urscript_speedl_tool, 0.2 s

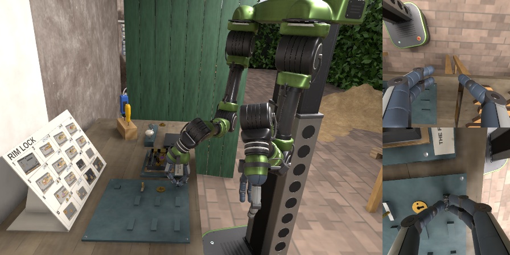R -23 582 874, 0 100 0, 100 0 3, 7, tips 0 -12 146, 12 13 147, -12 12 147. L 180 435 556, 0 100 1, -2 1 -100, 45, tips 0 32 145, 12 -31 146, -12 -30 147. Base. Camera 616, 2 37 93, 100 -6 0

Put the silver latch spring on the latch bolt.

speedl(in_tool([0.007, -0.005, -0.068, 0.00, 0.00, 0.00]), a=5) # right
rq_move(255) # right
set_thumb([0.000, 0.000, 0.000]) # right
set_index([0.000, 0.000, 0.000]) # right
set_middle([0.000, 0.000, 0.000]) # right
speedl(in_tool([0.000, 0.000, 0.000, 0.00, 0.00, 0.00]), a=5) # left
rq_move(164) # left
set_thumb([0.000, 0.000, 0.000]) # left
set_index([0.000, 0.000, 0.000]) # left
set_middle([0.000, 0.000, 0.000]) # left
set_base([0.000, 0.000, 0.00])
